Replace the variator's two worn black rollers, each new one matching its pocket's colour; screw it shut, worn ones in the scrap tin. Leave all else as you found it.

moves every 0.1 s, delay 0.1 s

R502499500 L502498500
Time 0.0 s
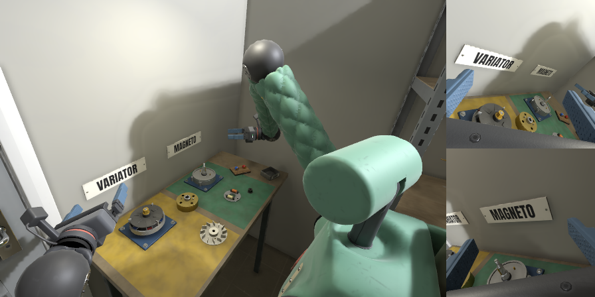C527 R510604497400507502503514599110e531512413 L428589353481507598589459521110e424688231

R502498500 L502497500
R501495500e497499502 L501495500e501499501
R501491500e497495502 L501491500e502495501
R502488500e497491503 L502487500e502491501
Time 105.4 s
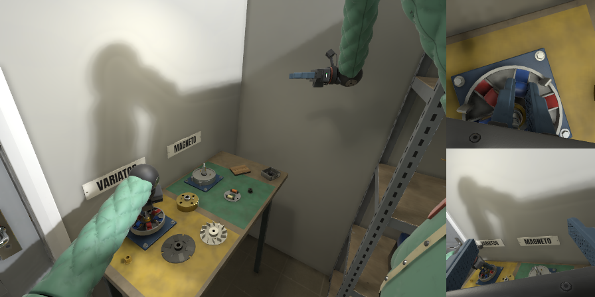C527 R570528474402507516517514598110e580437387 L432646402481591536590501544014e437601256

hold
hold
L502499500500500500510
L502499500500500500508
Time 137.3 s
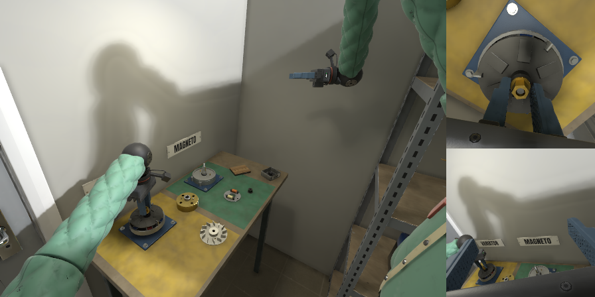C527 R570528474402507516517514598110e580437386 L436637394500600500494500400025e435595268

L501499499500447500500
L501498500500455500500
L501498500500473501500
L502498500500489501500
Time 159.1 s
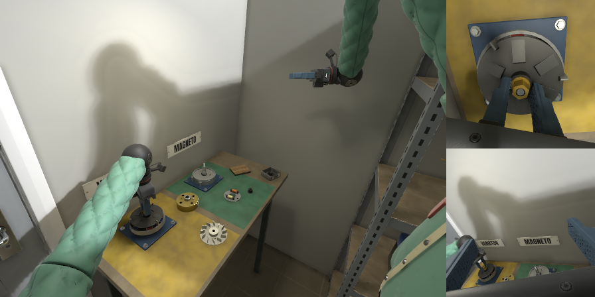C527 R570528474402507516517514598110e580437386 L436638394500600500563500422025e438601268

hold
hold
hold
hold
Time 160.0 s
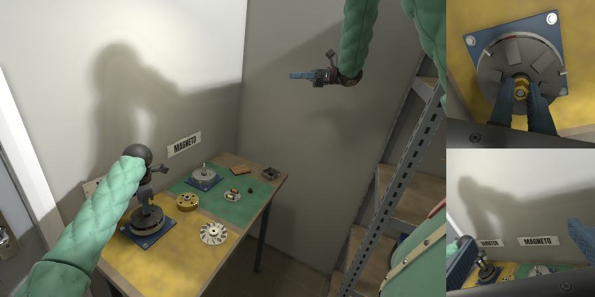C527 R570528474402507516517514598110e580437386 L436638394500600500541500409016e437599268

L501498500500557501500
L501498500500558500500e495486504
L501498500500558500500
L501498500501559500500
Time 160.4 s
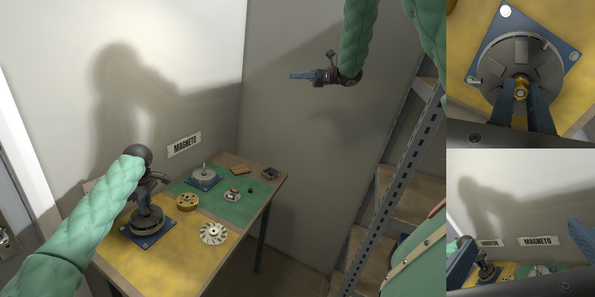C527 R570528474402507516517514598110e580437386 L436638394500600500463500407016e435594268

L501498501501557500500e496488505
L501498501501557500500
L501498501501558500500
L501498501501558500500
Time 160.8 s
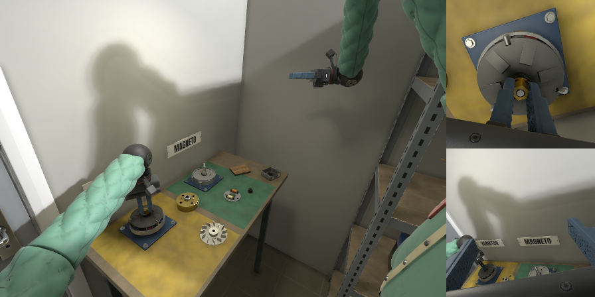C527 R570528474402507516517514598110e580437386 L436638393500600500406500465016e433588267

L502498501501557500500e497489506
L502498501501558500500
L502498501501558500500
L502498501501558500500
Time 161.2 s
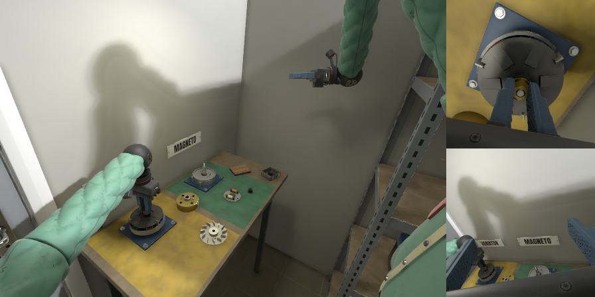C527 R570528474402507516517514598110e580437386 L436638394500600500411500546016e431583267

L502498501500558500500e499492508
L503498501500558500500
L503498501500558500500
L503498501500558499500e499492507
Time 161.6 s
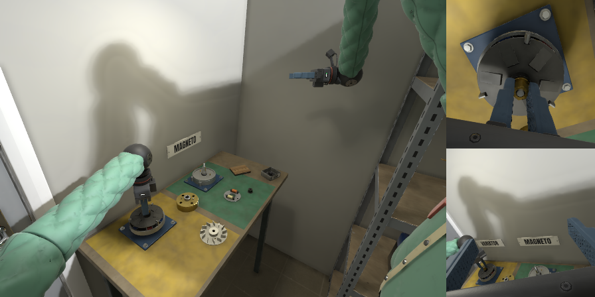C527 R570528474402507516517514598110e580437386 L435638394500600500474500597016e430579267

L503498500500558499500
L503498500500559500500
L503498500500558500500
L503498500500557500500e499493507
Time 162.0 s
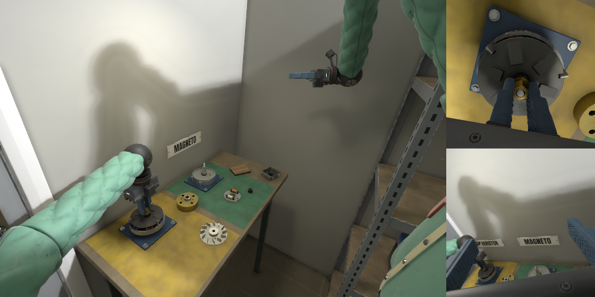C527 R570529475402507516517514598110e580437387 L435639394500600500555500584016e429575268

L503498500500554500500
L502498499500550500500
L502498499500538500500
L502498499500520500500
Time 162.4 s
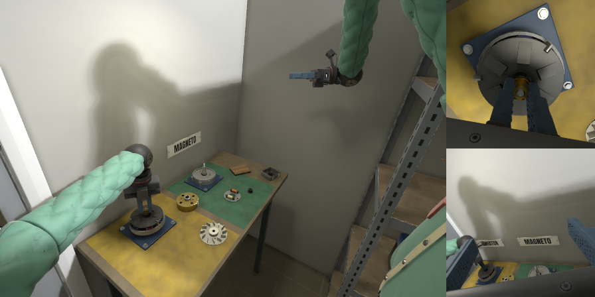C527 R570528474402507516517514598110e580437386 L436639394500600500597500525017e428572268

hold
hold
L502498500500501500540
L502498500500501500540
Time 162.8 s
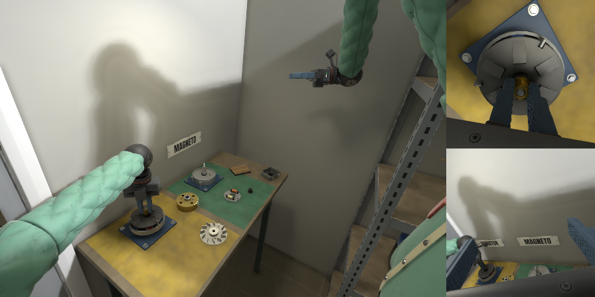C527 R570528474402507516517514598110e580437386 L436639394500600500599500516017e428572268

L502498500500501500540
L501498500500501500540
L501498500500501500523
hold
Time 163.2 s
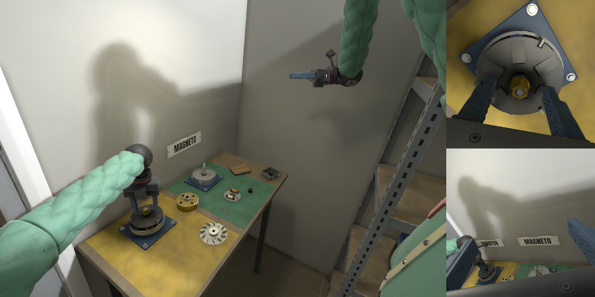C527 R570528474402507516517514598110e580437386 L436638394500600500599500515057e428572268

hold
hold
hold
hold
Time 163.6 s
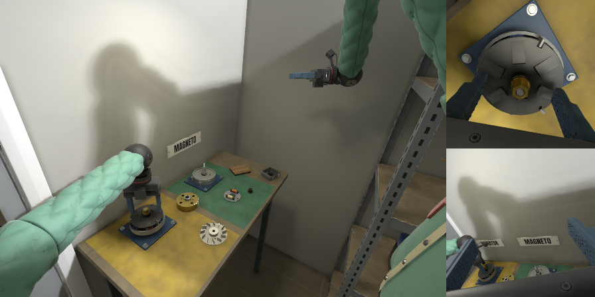C527 R570528474402507516517514598110e580437386 L436638394500600500599500515080e428572268

L501497500
L501491500
L502482499500499500500
L506472495503494502500
L510465491506489505500e496487486
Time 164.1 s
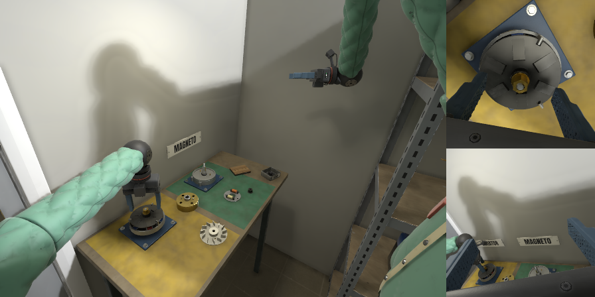C527 R570529475402507516517514598110e580437386 L436632393499600502598501518080e428570266

L516461483511482508500
L522459476514477509500
L524465473516477508500
L525470473516478507500
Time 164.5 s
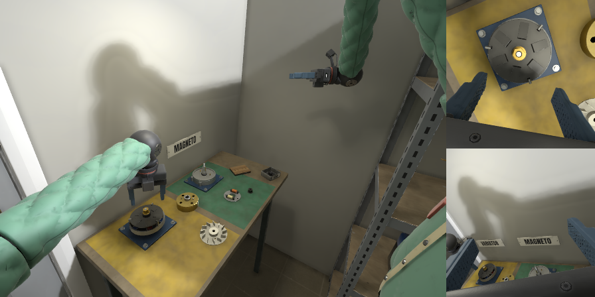C527 R571528474402507516517514598110e580437386 L443619386486598515590506543080e426565256

L524481475514481505500
L521491478512485503500
L516501483508491501500
L511505488504496501500
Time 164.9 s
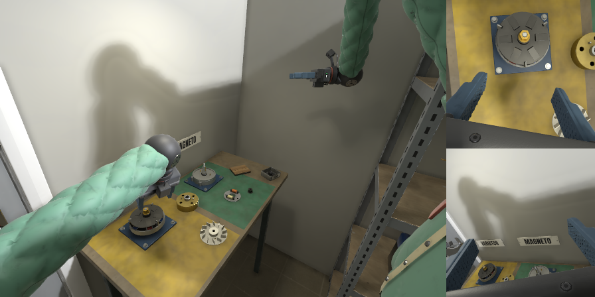C527 R571528474402507516517514598110e580437387 L452613375474592530576501565080e427566239

L507504494501498500500
L504501498
hold
hold
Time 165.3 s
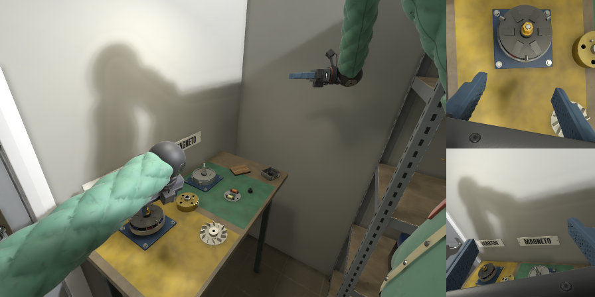C527 R570528474402507516517514598110e580437387 L454614374473592530575500567080e427567238

hold
hold
hold
hold
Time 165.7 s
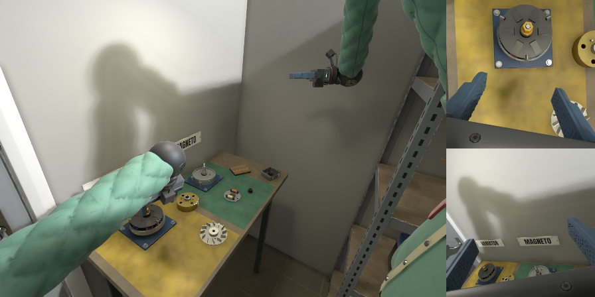C527 R570528474402507516517514598110e580437386 L454614374473592530575500566080e427567238

hold
hold
hold
hold
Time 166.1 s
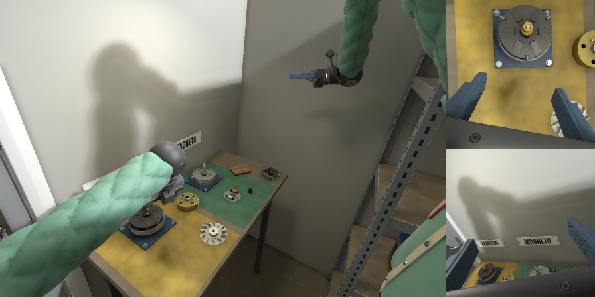C527 R570528474402507516517514598110e580437386 L454614374473592530575500566080e427567238

done
